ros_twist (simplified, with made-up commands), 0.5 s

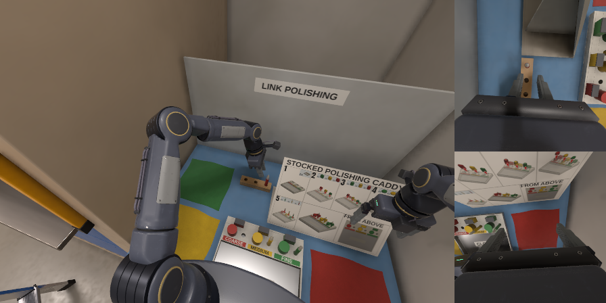R 384 -315 253, 1 0 -100, 0 -100 0, 110. L 569 41 134, -1 -34 -94, -100 2 1, 29. Base. Camera 49 26 786, 65 22 -73, 32 -95 0

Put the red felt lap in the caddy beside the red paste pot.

right_twist: {linear: {x: 0.000, y: 0.000, z: 0.000}, angular: {x: 0.00, y: 0.00, z: 0.00}}
right_gripper: {position: 0.110}
left_twist: {linear: {x: 0.012, y: -0.038, z: -0.076}, angular: {x: -0.01, y: 0.00, z: -0.03}}
left_gripper: {position: 0.029}
cmd_vel: {linear: {x: 0.000, y: 0.000}, angular: {z: 0.000}}
